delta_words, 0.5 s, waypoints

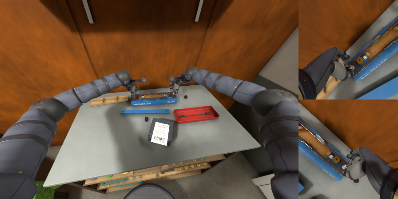R 181 456 578, 0 100 0, -28 0 96, 30, tips 15 25 124, 24 69 125, 6 70 126, -10 41 63, -22 40 57. L -110 455 546, 0 100 0, -7 0 -100, 30, tips 14 -24 124, 23 -69 125, 6 -69 126, -10 -41 63, -22 -40 57. Base. Head 0 43. Camera 546, 0 68 73, 100 0 0

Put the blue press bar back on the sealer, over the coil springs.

R left 10 up 62 near 21 cw 2 open 14t500493500i500507500m500507499r500499503l501500501 L left 9 up 62 near 14 ccw 1 open 14t501507500i500493500m500493500r500501502l501501502 B500500500 E501500
